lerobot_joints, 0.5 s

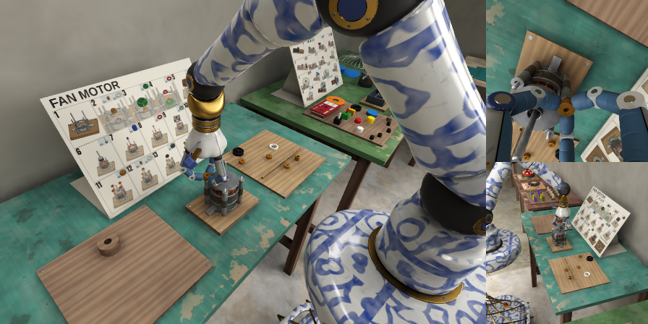R joints -53 39 -41 104 33 50 -9, 485 173 91, 0 0 -100, 100 10 0, 14, tips 0 -16 132, 13 7 132, -13 7 132. Torso joints 512. Base. Camera 65 449 542, 58 -54 -62, -63 -77 8
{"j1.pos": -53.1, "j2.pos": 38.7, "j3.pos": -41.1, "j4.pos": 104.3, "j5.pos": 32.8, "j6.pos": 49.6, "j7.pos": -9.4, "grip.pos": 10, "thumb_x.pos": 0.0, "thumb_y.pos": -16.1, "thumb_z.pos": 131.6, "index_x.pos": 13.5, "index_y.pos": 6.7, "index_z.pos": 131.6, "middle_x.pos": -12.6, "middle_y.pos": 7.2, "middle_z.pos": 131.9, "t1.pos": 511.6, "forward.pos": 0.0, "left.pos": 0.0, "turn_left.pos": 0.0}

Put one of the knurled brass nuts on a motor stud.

{"j1.pos": -54.4, "j2.pos": 39.3, "j3.pos": -43.1, "j4.pos": 104.4, "j5.pos": 34.5, "j6.pos": 50.2, "j7.pos": -0.9, "grip.pos": 13, "thumb_x.pos": 0.0, "thumb_y.pos": -18.8, "thumb_z.pos": 131.7, "index_x.pos": 16.2, "index_y.pos": 8.1, "index_z.pos": 132.0, "middle_x.pos": -14.5, "middle_y.pos": 8.8, "middle_z.pos": 132.2, "t1.pos": 511.7, "forward.pos": -0.1, "left.pos": 0.0, "turn_left.pos": 0.0}
